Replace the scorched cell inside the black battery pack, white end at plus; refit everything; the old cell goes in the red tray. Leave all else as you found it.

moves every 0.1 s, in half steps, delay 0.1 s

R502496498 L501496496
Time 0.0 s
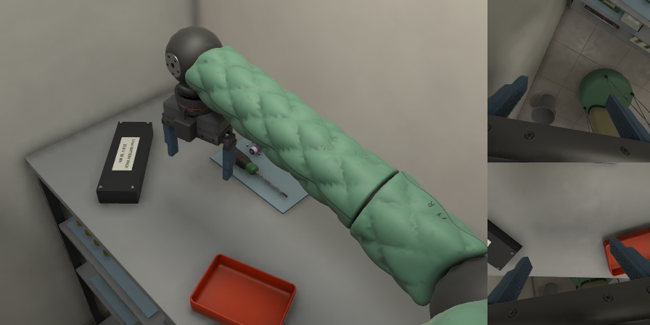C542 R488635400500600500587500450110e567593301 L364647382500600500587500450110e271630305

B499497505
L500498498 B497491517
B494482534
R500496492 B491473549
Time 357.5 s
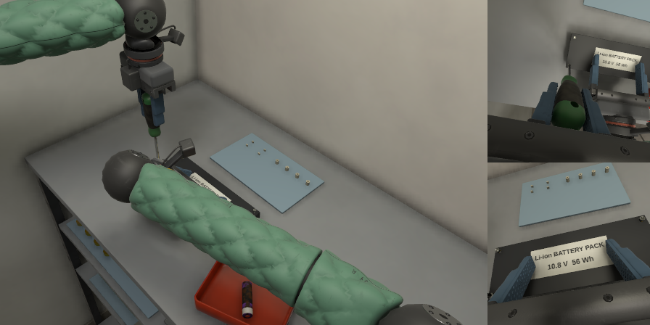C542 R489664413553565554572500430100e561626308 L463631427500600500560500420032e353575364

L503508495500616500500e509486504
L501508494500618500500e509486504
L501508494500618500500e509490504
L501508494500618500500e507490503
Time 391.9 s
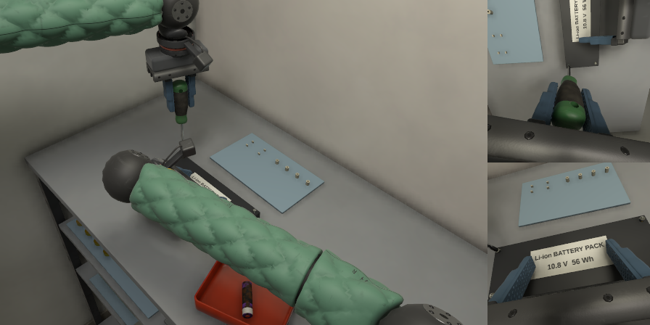C542 R489664413553565554572500430100e561626308 L475631438500600500407500464032e370567368

L499508496500586500500e512504500
L499508496500542500500
hold
hold
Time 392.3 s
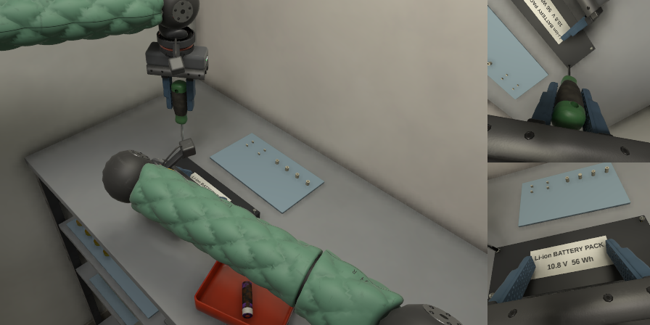C542 R489664413553565554572500430100e561626308 L475631438499600500401499511032e369565368

L497500496500502498500
L498492498500494498500
L498490498500456498500
L500492498500416500500
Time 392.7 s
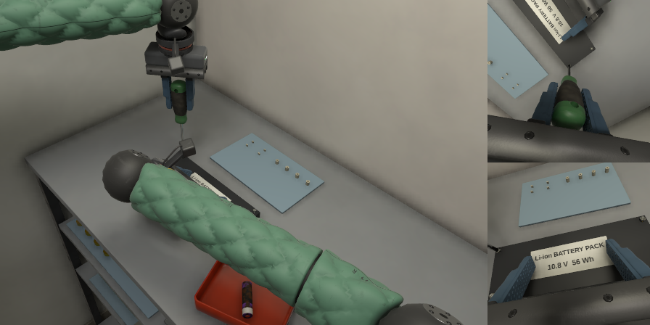C542 R489664413553565554572500430100e561626308 L475630438500600500400500506032e369565368

L500496498500394500500e518512499
L502496500500386500500e522524496
L500496500500384500500
L500502500500384500500
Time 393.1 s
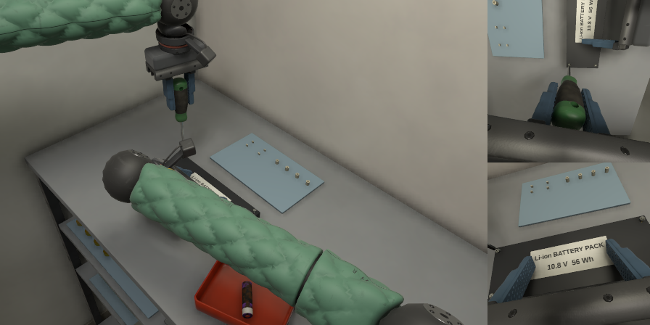C542 R489664413553565554572500430100e561626307 L475630438500600500423500436032e369567368

L498498500500386500500
L498498500500386500500
L498498500500386500500e522516498
L498498500500386500500
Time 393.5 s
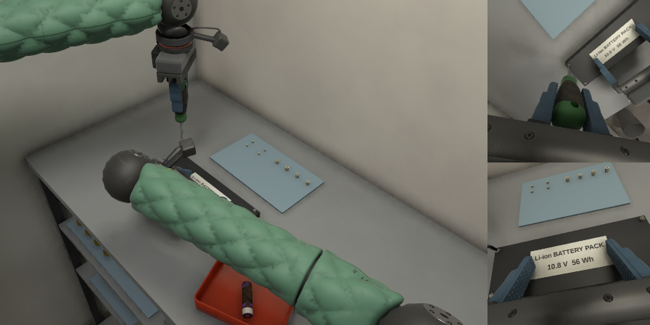C542 R489664413553565554572500430100e561626307 L475630439500600500494500400032e370573367

L498498498500386500500
L498498498500386500500e520520496
L498498498500386500500
L496498499500386500500
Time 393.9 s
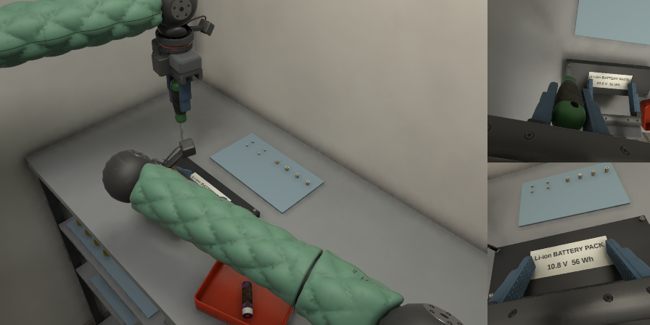C542 R489664413553565554572500430100e561626307 L475630439500600500568500427032e370576366

L495500497500386500500e520522496
L496498499500386500500
L497496496500386500500
L497498494500386500500e519524494
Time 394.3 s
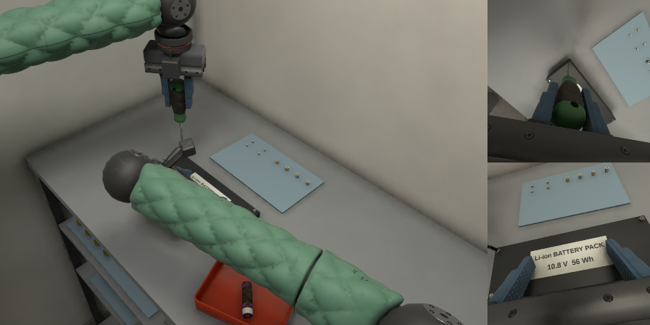C542 R489664413553565554572500430100e561626307 L474630439500600500600500499032e371580365

L497498494502384500500
L497496496502384500500
L499498496500382500500e525524493
L499500496500384500500
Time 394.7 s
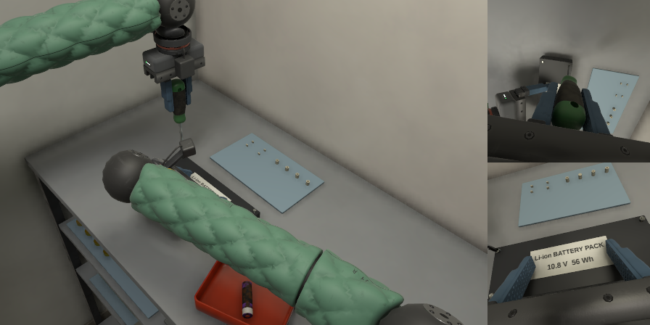C542 R489664413553565554572500430100e561626307 L474630439500600500568500573032e371585364

L501504496500394500500
L501510494500420500500
L500508498500498500500e515498501
L496508501500572500500
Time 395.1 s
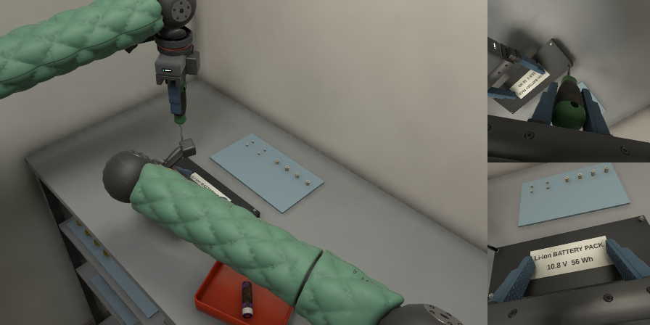C542 R489664413553565554572500430100e561626307 L474631438500600500512500599032e374591362

L496508501500610500500
L498508500500618502500
L500508502500618502500e510474508
L500508502500620502500e510470510
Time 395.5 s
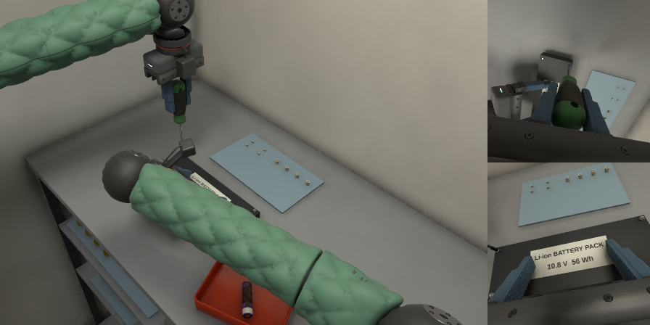C542 R489664413553565554572500430100e561626307 L474631439500600500575500566032e372586363

L500508500500620500500e510476508
L500508500502620500500e509482506
L500508500502620500500e509482506
L502508500502618500500e511484506
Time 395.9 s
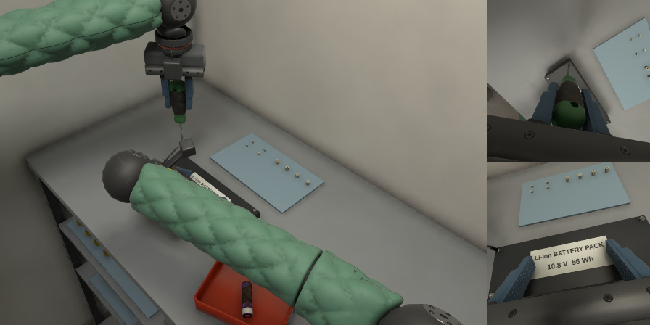C542 R489664413553565554572500430100e561626308 L474631439500600499599500488032e371580365

L502508498502620500500e511484506
L502508498502620500500
L502508498500616500500
L502508498500612500500e516506499
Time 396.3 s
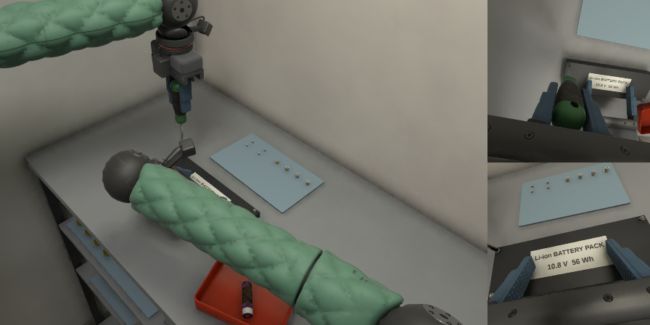C542 R489664413553565554572500430100e561626308 L475631439500600500557500418032e371576366

L501508496500612500500e514504499
L499508496500616498500e511496502
L499508496500618498500
L499508496500620498500
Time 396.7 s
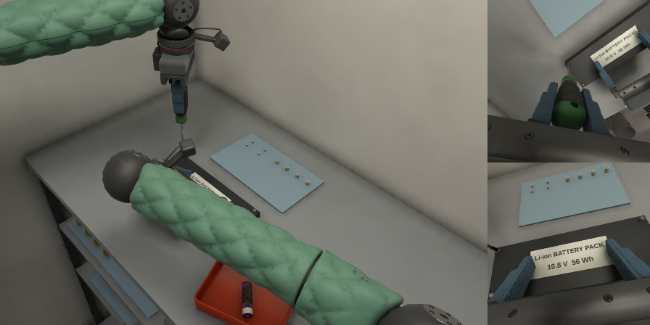C542 R489664413553565554572500430100e561626308 L475631439500600500483500401032e371574367

L499508494500620500500
L499508494500620500500e509488502
L497508494500620500500
L497508496500622500500
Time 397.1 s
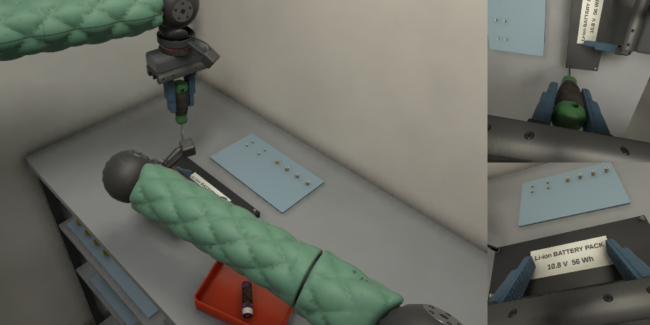C542 R489664413553565554572500430100e561626308 L475631438500600500415500447032e370571367

L497508496500616500500
L497508496500582500500
L497508496500538500500
hold
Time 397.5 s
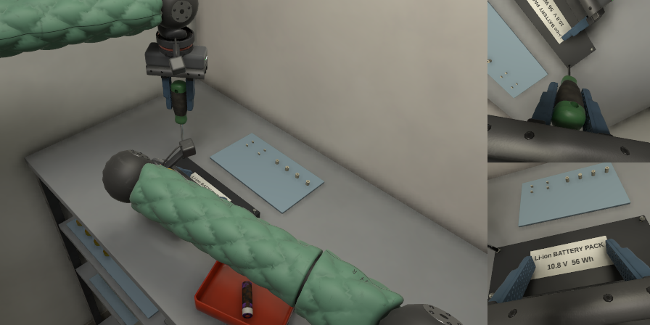C542 R489664413553565554572500430100e561626308 L475631438500600500400500510032e369569368

hold
L497500496
L497492496500494500500
L500490498500456500500
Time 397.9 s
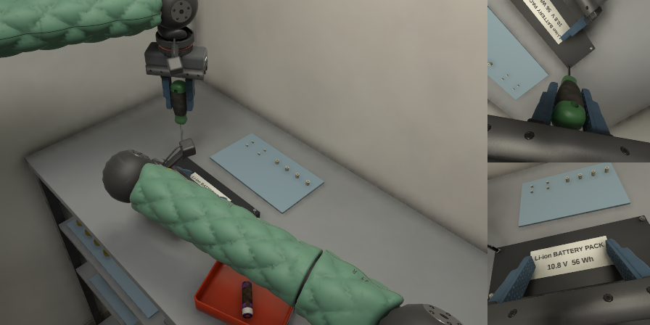C542 R489664413553565554572500430100e561626308 L475631438500600500401500511031e369569368

L502492500500414500500
L502496498500390500500
L500498498500386500500
L500496500500388500500
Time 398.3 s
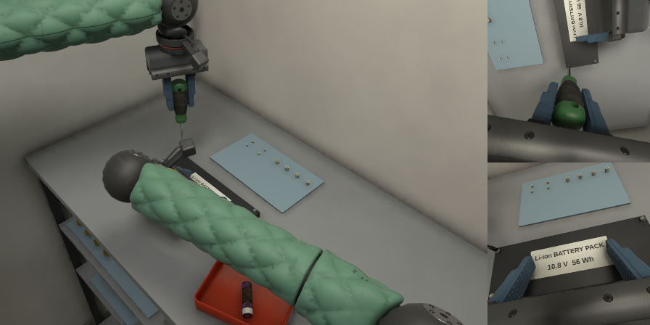C542 R489664413553565554572500430100e561626307 L475630438500600500412500453031e369572367

L500498500500384500500
L500498500500384500500e522520496
L498498500500386500500
L496498501500386500500
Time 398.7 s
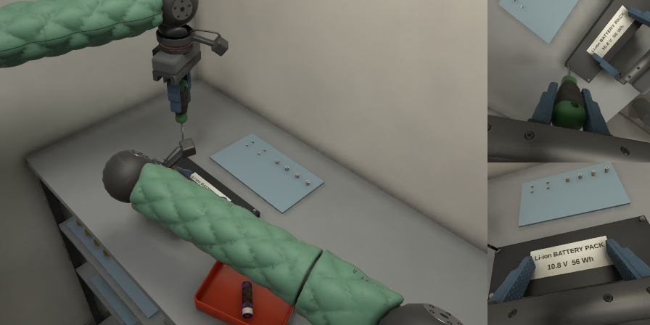C542 R489664413553565554572500430100e561626307 L475630439500600500474500404031e370576366

L498500498500386500500e522520496
L498498500500386500500
L496496501500384500500
L496500499500382500500
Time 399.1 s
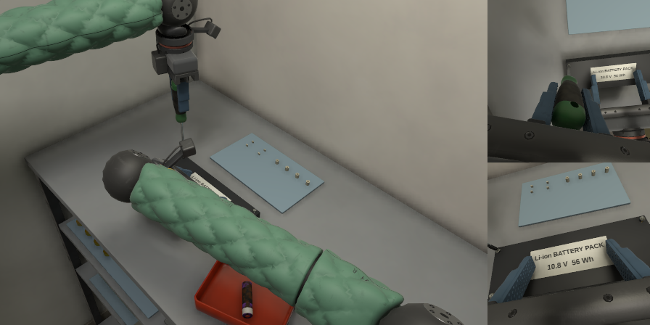C542 R489664413553565554572500430100e561625307 L475630439500600500553500415031e371579365

L496498499500380500500e522522496
L497498496500380500500
L497498496500382500500
L497500494500380500500
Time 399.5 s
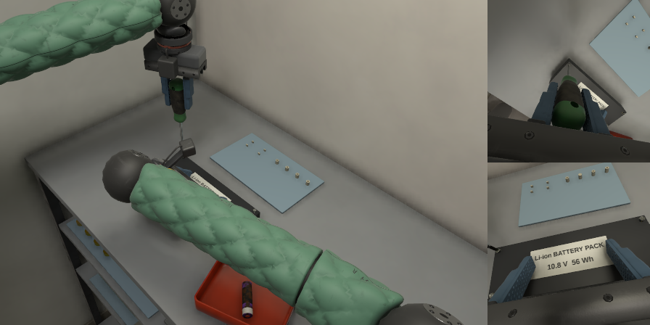C542 R489664413553565554572500430100e561626307 L474631439500600500599500483031e372584364

L497496496500378500500e525524493
L499498494500382500500
L499498496500382500500
L499500494500380500500e529528490
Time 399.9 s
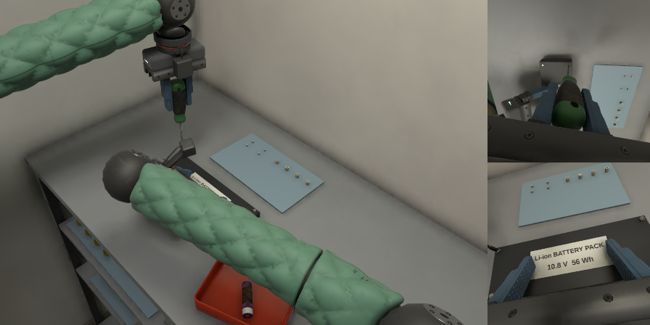C542 R489664413553565554572500430100e561626307 L474630439500600500577500564031e374591362

L499502496500386502500
L499506496500396500500
L499510496500450500500
L498508498500530500500
